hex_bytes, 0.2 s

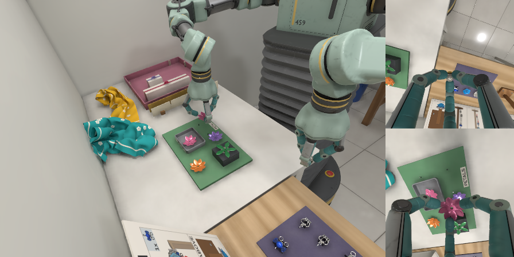R -24 459 586, -5 100 2, 96 6 -27, 40, tips 0 -28 133, 24 14 133, -24 14 133. L 219 411 329, 0 100 0, 97 0 -23, 12, tips 0 14 146, 12 -7 146, -12 -7 147. Base. Camera 562, -9 65 75, 99 14 0

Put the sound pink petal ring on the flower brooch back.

66A975777800800800D2F8007FF7F47F37FD7F38008008007F8803804800800800FFF800800800800800800800800800800800800
